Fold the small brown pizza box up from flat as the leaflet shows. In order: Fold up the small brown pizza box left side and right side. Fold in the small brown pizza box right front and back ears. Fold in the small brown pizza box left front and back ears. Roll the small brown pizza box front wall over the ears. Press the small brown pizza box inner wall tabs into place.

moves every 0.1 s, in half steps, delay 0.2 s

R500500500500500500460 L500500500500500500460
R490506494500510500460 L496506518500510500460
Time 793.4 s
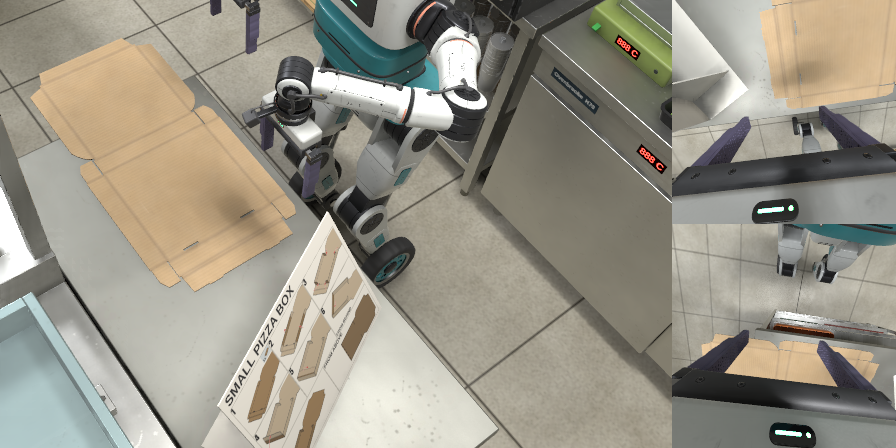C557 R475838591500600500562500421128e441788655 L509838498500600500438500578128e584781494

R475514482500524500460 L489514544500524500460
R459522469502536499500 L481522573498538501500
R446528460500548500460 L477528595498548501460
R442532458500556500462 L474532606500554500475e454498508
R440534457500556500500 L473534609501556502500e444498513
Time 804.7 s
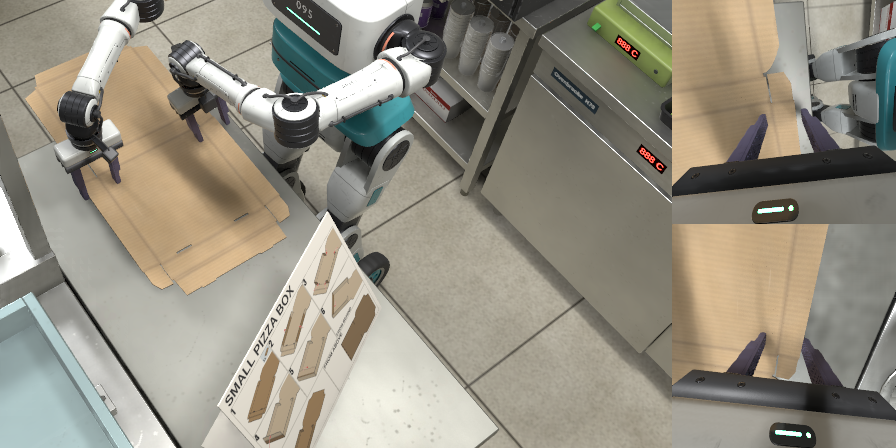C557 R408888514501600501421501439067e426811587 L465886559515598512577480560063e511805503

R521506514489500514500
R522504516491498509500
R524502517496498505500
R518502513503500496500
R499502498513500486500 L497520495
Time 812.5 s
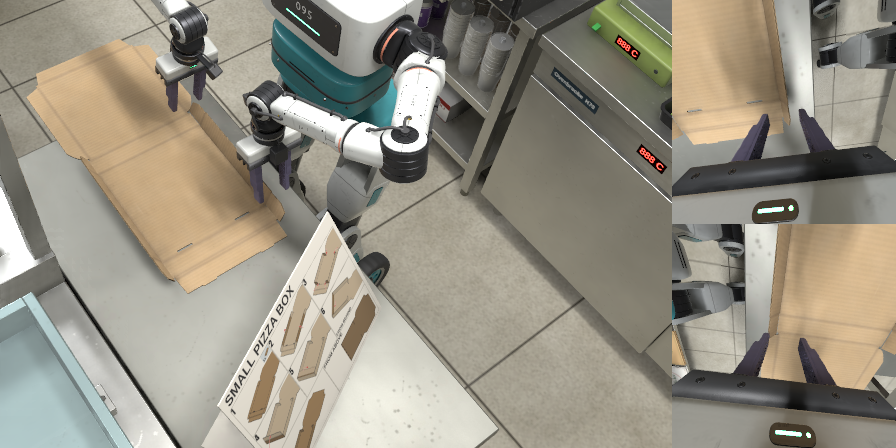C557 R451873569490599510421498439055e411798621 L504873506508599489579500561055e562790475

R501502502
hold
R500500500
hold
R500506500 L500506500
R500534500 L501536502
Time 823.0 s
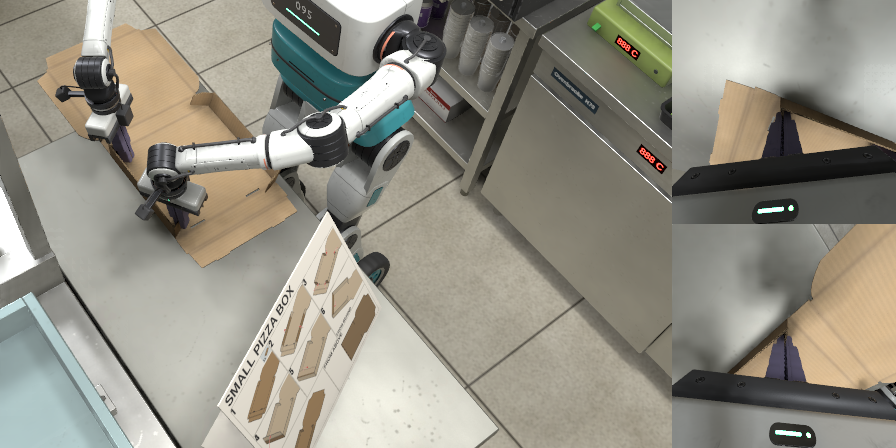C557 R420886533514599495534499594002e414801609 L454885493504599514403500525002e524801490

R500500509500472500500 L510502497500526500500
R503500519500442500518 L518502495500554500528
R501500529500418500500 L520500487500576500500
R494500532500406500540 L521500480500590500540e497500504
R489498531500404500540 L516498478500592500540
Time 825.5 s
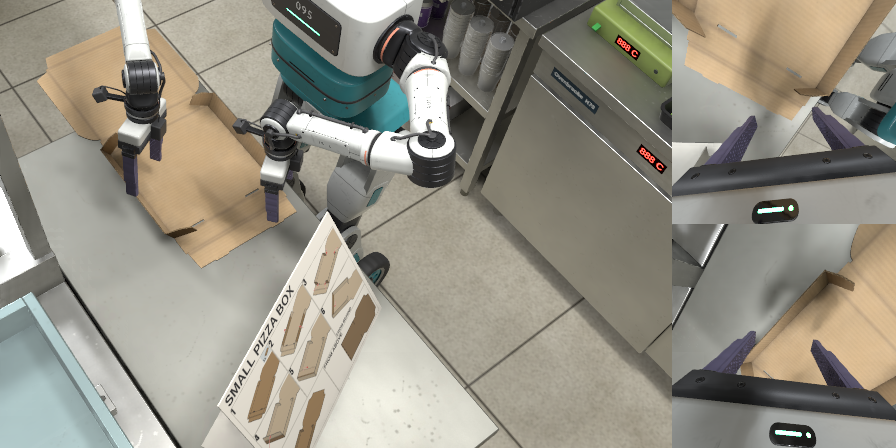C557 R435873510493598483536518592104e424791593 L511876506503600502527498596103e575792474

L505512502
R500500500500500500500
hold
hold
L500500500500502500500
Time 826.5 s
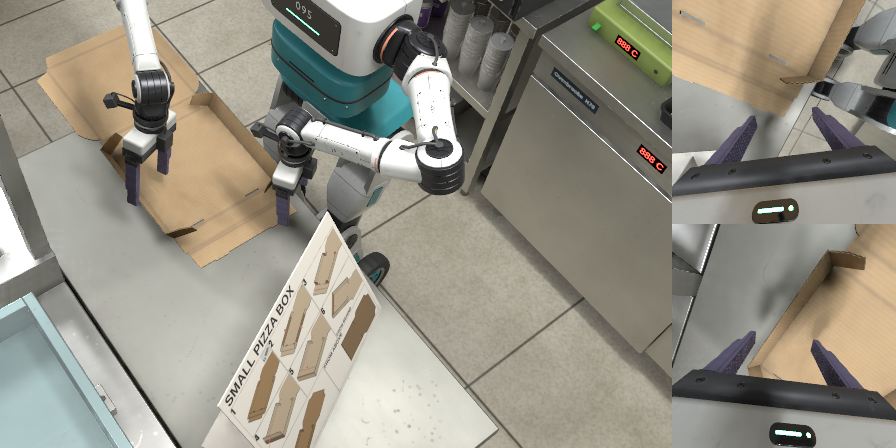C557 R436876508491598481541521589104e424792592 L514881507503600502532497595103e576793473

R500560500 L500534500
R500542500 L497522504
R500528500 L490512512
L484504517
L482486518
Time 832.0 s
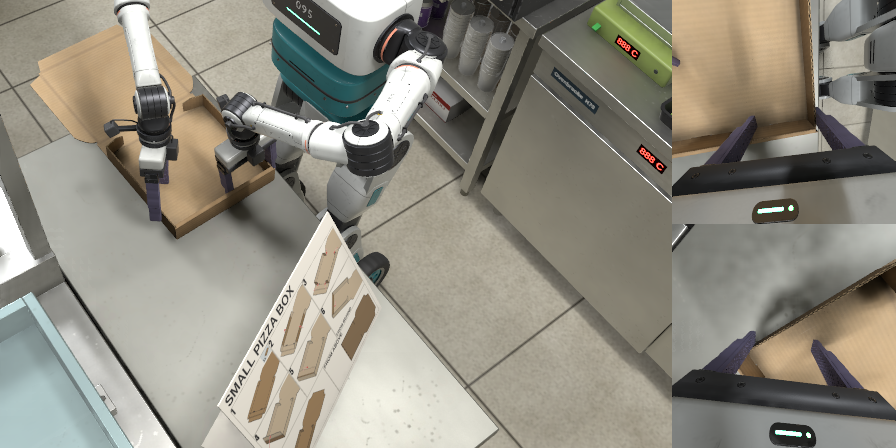C557 R441885506500598481501519598104e424799590 L490886523508599508574489566104e544792479

hold
R494498496497490499500
R488470486498484501460
R493436474498478505460
R513422469503472505460
R540450464511458508500
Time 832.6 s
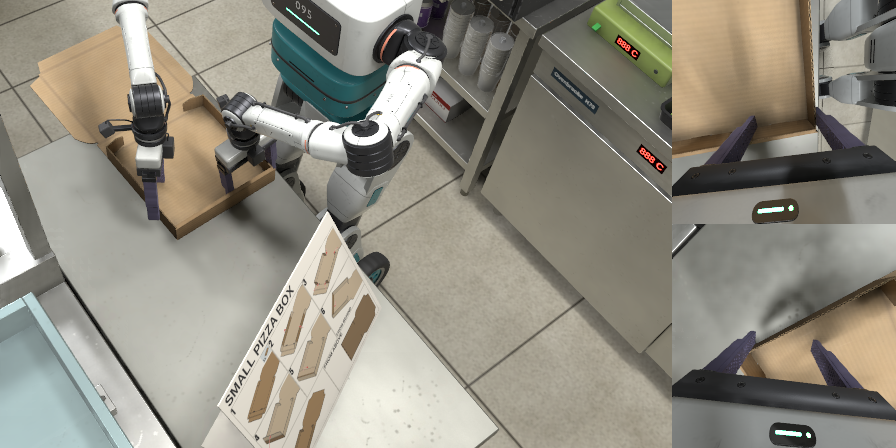C557 R440880505501598481494519598104e425799589 L490886523508599508574489566103e544792479

R561486462518446509466
R575502462520440508500
R576508468516442505500
R560536476513456503500
R536566486508472503485
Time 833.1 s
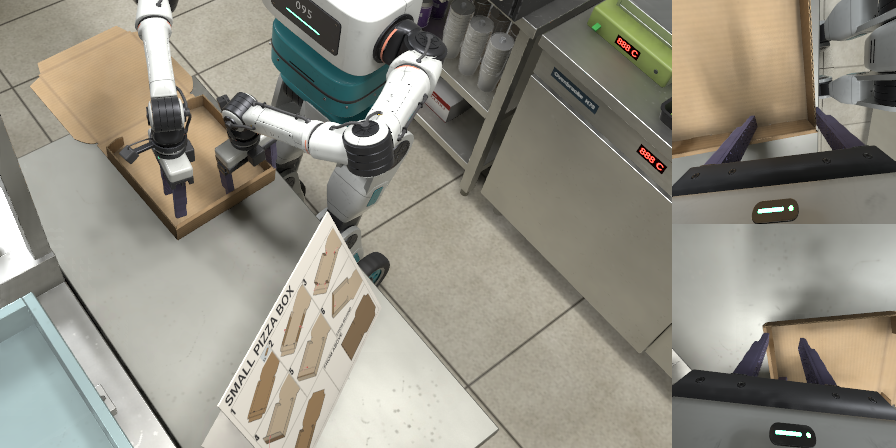C557 R456872494501600496445504584055e444797571 L490886523508599508574489567103e544792479

R517572494503486501500
R504558495500496500468
R499534498
R499512498
hold
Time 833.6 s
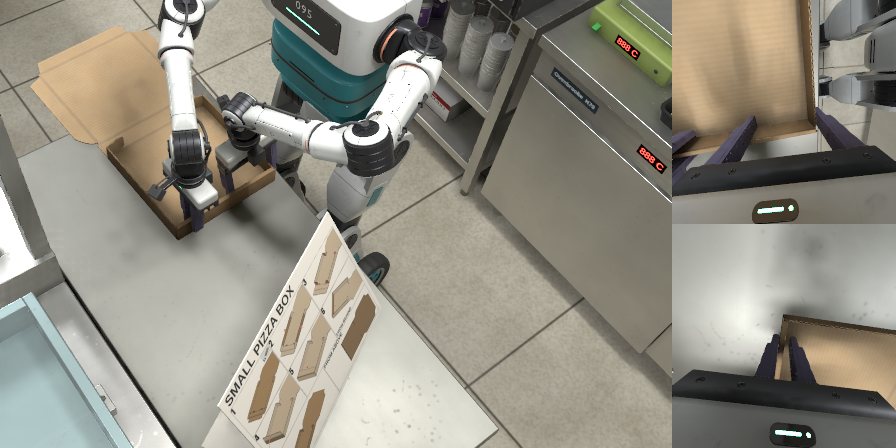C557 R462886492500600500434500575009e452806566 L490886523508599508574489566104e544792479

hold
hold
L503486510500496500500
L495456521494496505500e497460511
L489438513490500512500
L495444494490506512500
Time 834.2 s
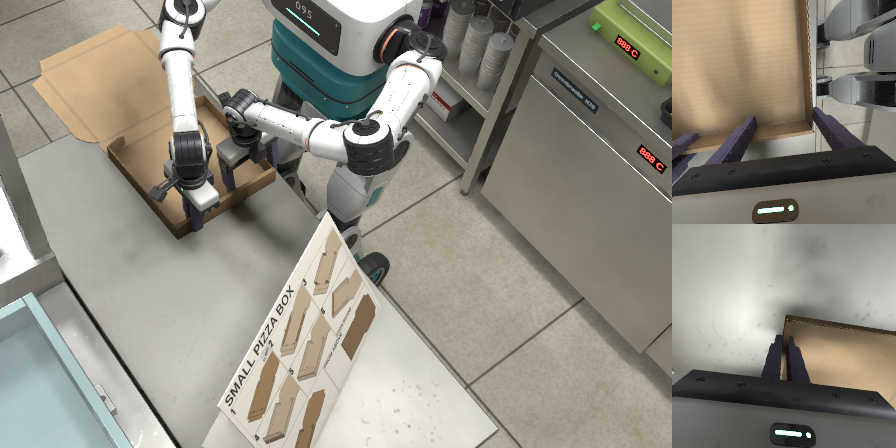C557 R462886492500600500434500576009e451806566 L490881525505600505574492567103e543788480

L499468462495504507500
L498494443
L497518459499500498500
L499532485
L499532498
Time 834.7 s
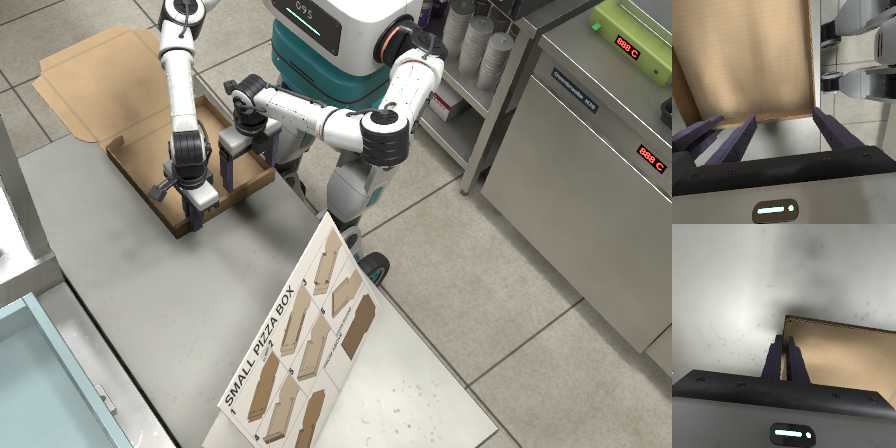C557 R461886492500600500435500576009e451806566 L489875517500600500575500566103e550785479

L499536498
L499542498
L501544497
hold
hold
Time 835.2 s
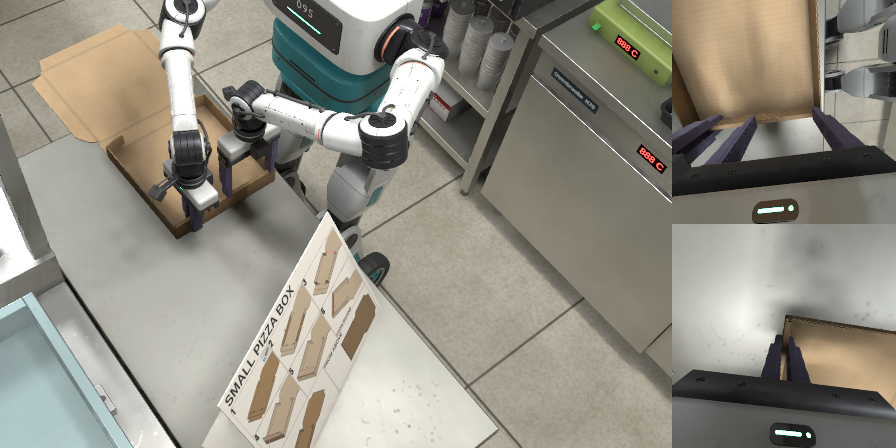C557 R461886493500600499435501576009e451807566 L489877517500600500576500565103e549786479

R497504499503500501527
hold
hold
hold
hold
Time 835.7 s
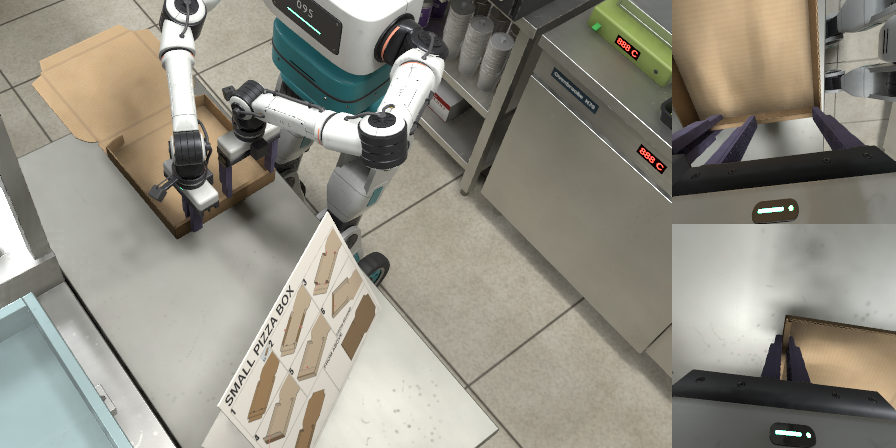C557 R461886493500600499435501576009e451807566 L489877517500600500576500565103e549786479

hold
hold
hold
hold
hold
R496490497 L501532497e494506501
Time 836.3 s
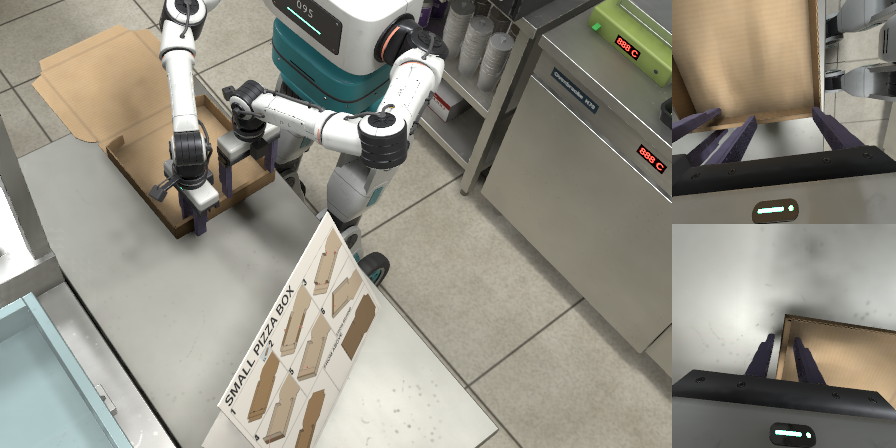C557 R461886493500600500435500576036e451807566 L489877517500600500576500565103e549786479

R496462497 L502510499
R492432497 L501480502
R487408500 L501440511
R479396504 L501410524
R468396503 L502406535e506448517
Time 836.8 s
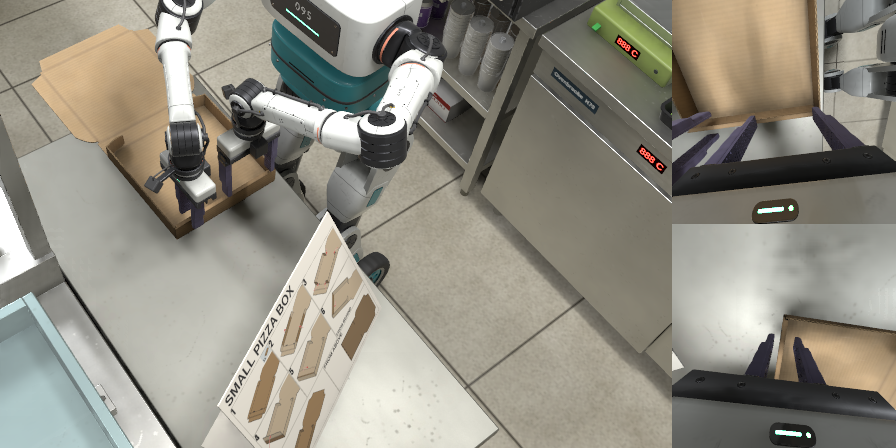C557 R460876492500600500435500576036e450802566 L489873517500600500575500566103e549785479

R461410502 L502418539e499452521
R463434503 L503438537e496464518
R474462502 L502462526e495478512
R487486500 L502486512
L499498503
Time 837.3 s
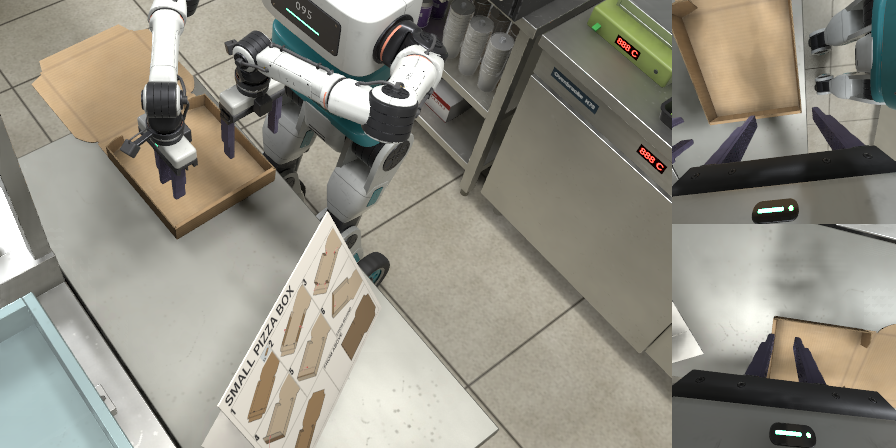C557 R451851493500600500435500576036e451790568 L490851527500600499576501566103e550772484

R500502500
hold
hold
hold
hold
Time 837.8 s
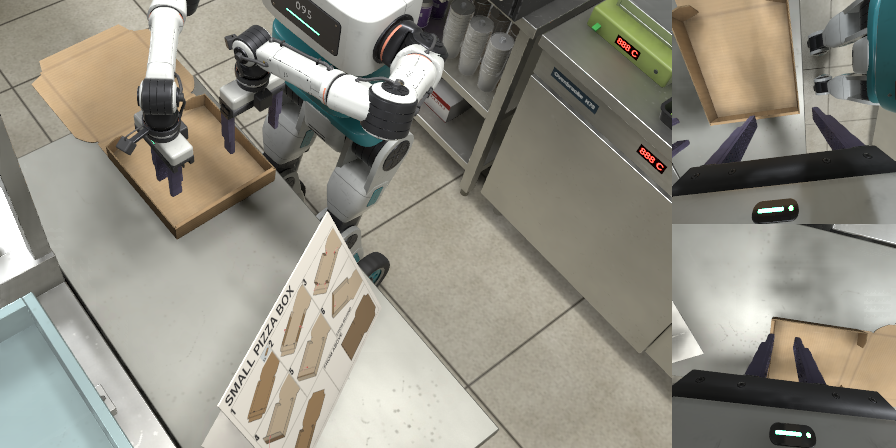C557 R450851493500600500435500576036e451790568 L490850527500600500576500566103e550772484

hold
hold
hold
hold
hold
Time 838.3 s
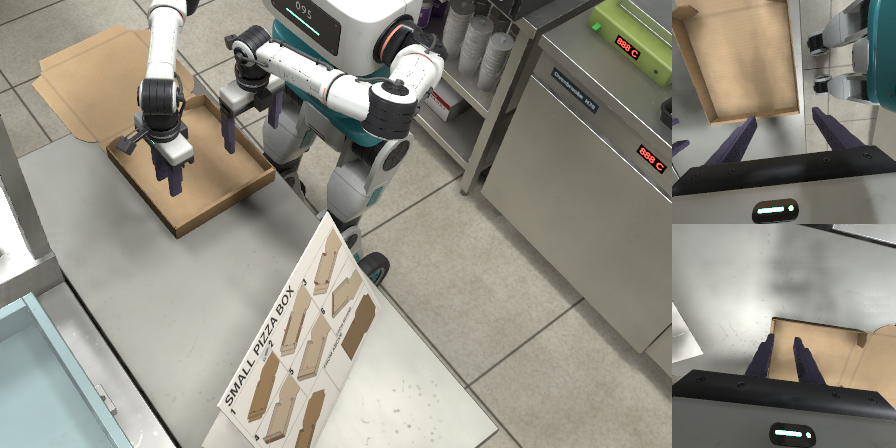C557 R450851493500600500435500576036e451790568 L490851527500600500576500566103e550772484

hold
hold
hold
hold
hold
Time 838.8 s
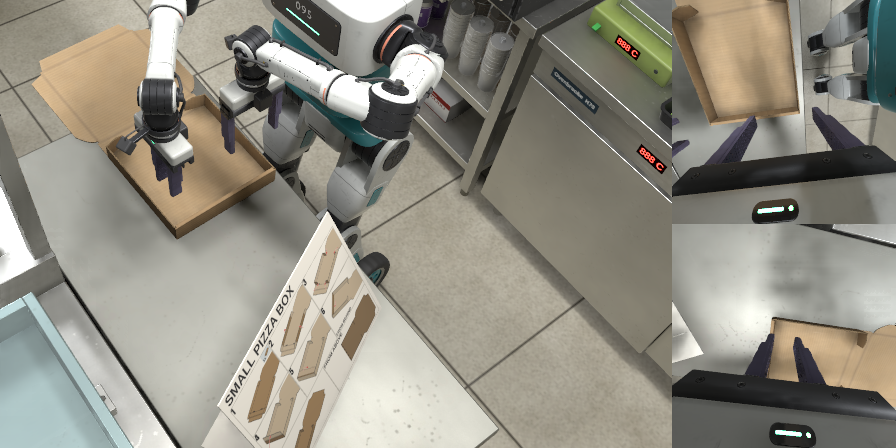C557 R450851493500600500435500576036e451790568 L490851527500600500576500566103e550772484

done
